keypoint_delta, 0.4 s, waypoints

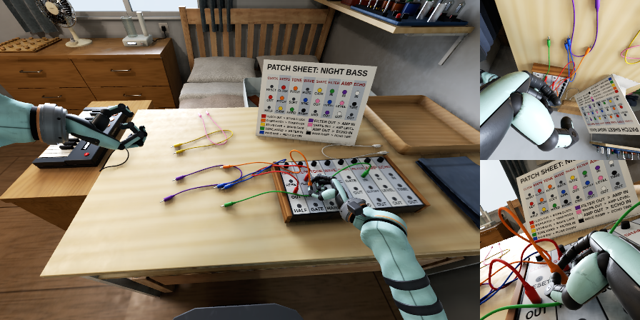R 208 445 303, -82 40 41, 43 -5 90, 2, tips 15 28 90, 15 47 91, 6 38 52. L -212 225 319, 59 -2 81, -51 -78 35, 12, tips 15 -22 90, 14 -57 92, 6 -37 62. Base. Head -3 38. Camera 1318, 1 74 67, 100 -1 0

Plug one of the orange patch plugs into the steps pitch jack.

R500504502501499505497499497t500507497i501492495m500499501 L500500500502504498498496501t501500500i500499500m500500500 B500500500 E500500
